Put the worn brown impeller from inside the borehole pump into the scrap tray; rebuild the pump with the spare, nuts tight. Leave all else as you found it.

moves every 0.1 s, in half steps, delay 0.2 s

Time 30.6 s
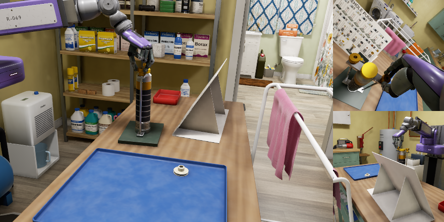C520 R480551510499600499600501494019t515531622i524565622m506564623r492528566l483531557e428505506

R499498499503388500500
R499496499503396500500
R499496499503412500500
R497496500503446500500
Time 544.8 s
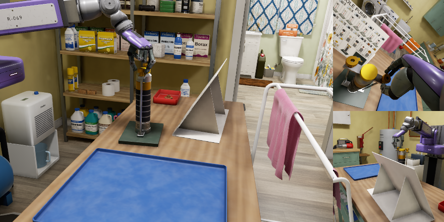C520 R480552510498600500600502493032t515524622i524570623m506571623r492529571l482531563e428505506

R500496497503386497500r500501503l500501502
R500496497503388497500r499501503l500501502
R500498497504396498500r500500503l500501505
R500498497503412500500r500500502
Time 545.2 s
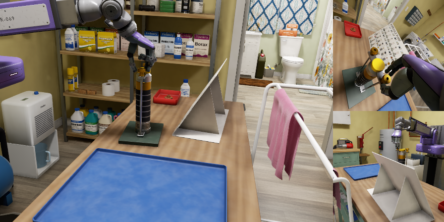C520 R480551510499600499575501566032t515524622i524571623m506572623r492531576l482532567e437505491

R500498497503446500500
hold
R499496499
hold
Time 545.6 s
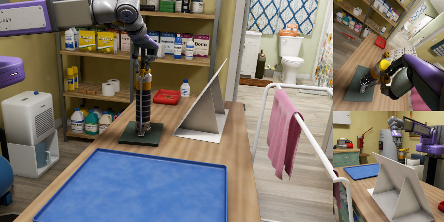C520 R480551510500600500542500591032t515524622i524572623m506572623r492531578l482532570e447505485

hold
Rt500503500i500499500m500496500
Rt500506500i500496500m500493500
Rt500510500i500492500m500495500
Rt500504500i500491500m500495500
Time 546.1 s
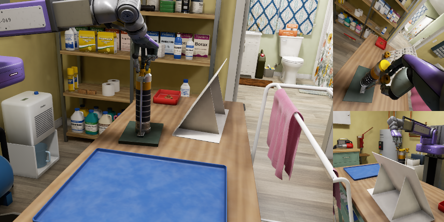C520 R480551510500600500542500591032t515524622i524571623m506571623r492531578l482532570e447505485

Rt500498500i500497500m500499500
Rt500504499i500501500m500498499
Rt501513496i499497499m500494498r500499497l501500498
Rt502521493i499493498m500491496r500499496l501499496
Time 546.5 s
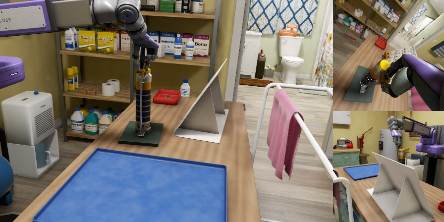C520 R480551510500600500542500591023t515527622i524565623m506566623r492531578l482532570e447504485

R499500499500516500500t502522492i499491498m500490496r500499496l502499496
R499498499500548500500i499491498m499489496r500499496l502499496
R499498499499582499500m499489496r500499496l502500496
R499500499499602499500r500499496l501499496
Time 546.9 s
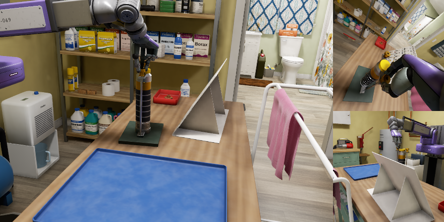C520 R480551509499600500549500587019t516530622i524564623m507565623r492530575l483531566e444505486

R499498499499610499500r500499496l501499496
R499498499500612500500r500499496l500499496
R499500499499614499500
R499498499499614499500r500499496l500500498
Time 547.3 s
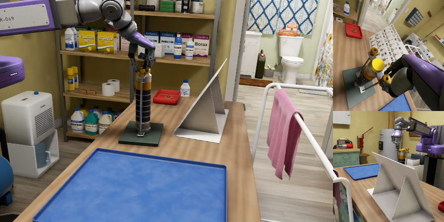C520 R480551510499600500594501534019t516531622i524564623m506565623r492529571l484530561e430505498

R499498499499614499500r500499496l500501498
R500498497497614500500
R500498497497614500500
R500498497497614500500r500501498
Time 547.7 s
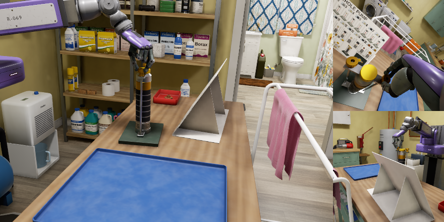C520 R480551510500600502590501456019t514531622i524565623m506565623r492528567l483531558e430505516

R498498496499616501500
R498498496497616503500
R498498496499610504500t505520493i498491498r500501497
R498498496499598504500
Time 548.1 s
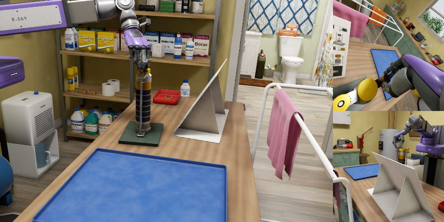C520 R480551510501600501541501409018t513531622i524564623m506565623r492528565l483531557e441504526

R497498497500572503500
R497498497500538503500t508521492
hold
hold
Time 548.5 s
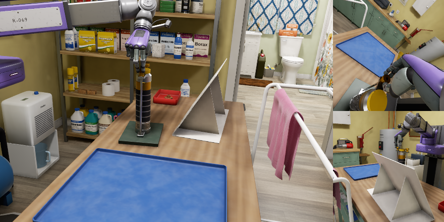C520 R481551510501600500473501404018t511531622i524563623m506565623r492529564l483531557e460504531

R496498499500500500500t507516494i498494498m500492497
R496498499499500499500t502505498i499498499m500497499r500500499
Rt499500500i500501500m500501500r500500501l501500500
R497498497500500497500t500499500r499500500l500500499
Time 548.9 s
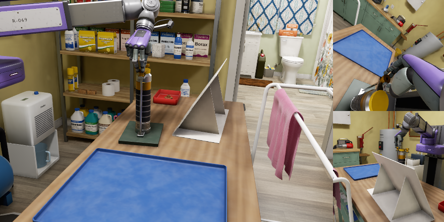C520 R481551510501600500471500404018t512531622i524564623m506565623r492529564l483531557e460504531

R497498497m500501500r500500499l499500500
R497498497500500497500t501500500i500501500m500501500r500500499l500500501
R497496497499494499500t501498500i500503500m500503500l500500501
R499494499500486500500t502493500i500508500m500507500r500500503l501500504
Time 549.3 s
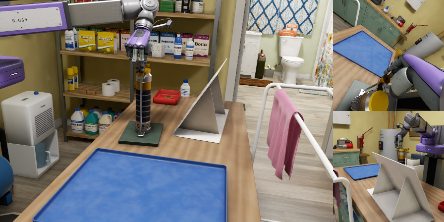C520 R480551510502600500471500404022t511528622i525565623m506566623r492529564l482531556e459504531

R499492499500480500500t503492500l500501505
R499492499500478500500t503495500i499504500r499501509l500500506
R496492499500476500500t502499500i499501500l500501509
R497492497500474500500r499501504l500500506
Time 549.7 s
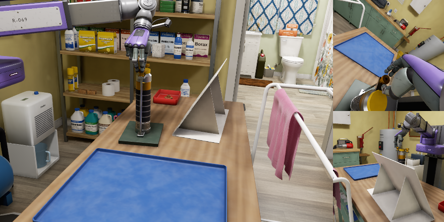C520 R480551510503600499479500402034t513523622i525572623m506572623r492529567l483531559e457504531

R497490497500474500500r500501503
R499490499500476500500r500501503l500501502
R499492499500476500500l500501502
R499492499499476501500r500501503l500501502
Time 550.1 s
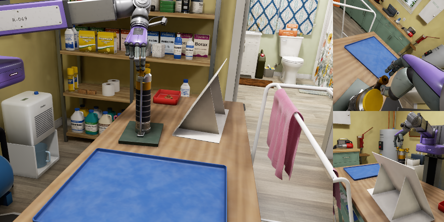C520 R480549510502600500499500400036t515522622i524573623m506573623r492530575l482531566e451502531

R497492497499476501500l500501502
R499492499501474501500l500500503
R499492499501474501500
R499492499500476500500
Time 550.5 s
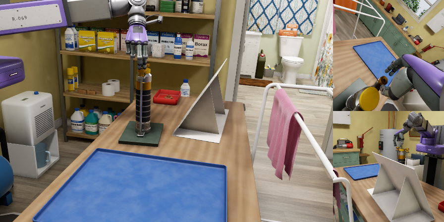C520 R480548510501600499516499401036t515522622i524573623m506573623r492531578l482533569e447501530

R497492497500476500500
R497492497500476500500
R497492497500476500500
R499492499500476500500
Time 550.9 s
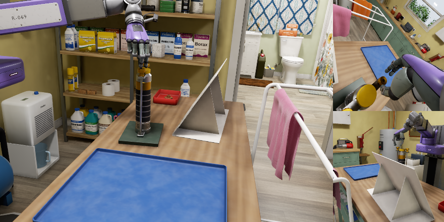C520 R480546510500600500533500406036t515522622i524573623m506573623r492532579l482532570e443500528

R499492499500476500500
R499492501500474500500
R499492513501470499500
R500492523501466499500
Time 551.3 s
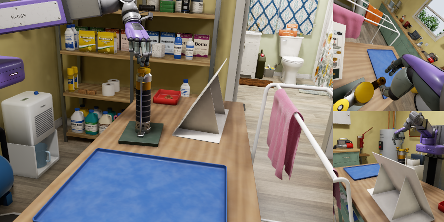C520 R480545510500600500547500412036t515522622i524573623m506573623r492532579l482532570e440500526

R501492528500464500500
R501492531500462500500
R501492534501460499500
R501492534503458500500
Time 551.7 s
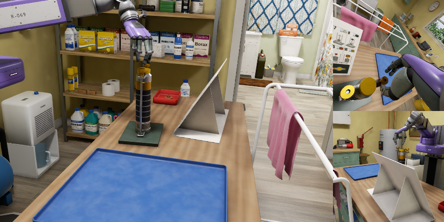C520 R481544515500600499568500427036t515522622i524573623m506573623r492532579l482532570e435499526

R501492531503458500500
R501492531501460499500
R501492531501460499500
R502492532500460500500
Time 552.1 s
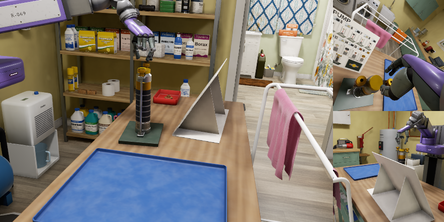C520 R481543522500600500587500450036t515522622i524573623m506573623r492532579l482532570e432498526

R502492532500460500500
R502492532503460500500
R501492531503460500500
R501492528501464499500
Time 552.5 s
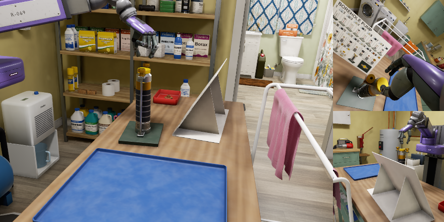C520 R482541529500600499597500476036t515522622i524573623m506573623r492532579l482532570e431497525

R500494523501472499500
R499496516503480500500
hold
hold
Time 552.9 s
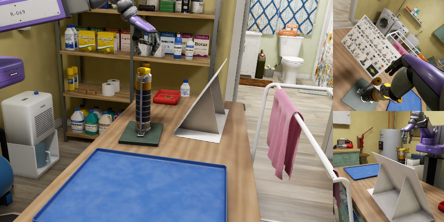C520 R483540535500600500600500499036t515522622i524573623m506573623r492532579l482532570e431496525

R499498499500500500500
hold
hold
R498506496500494500500t500501500i500501500
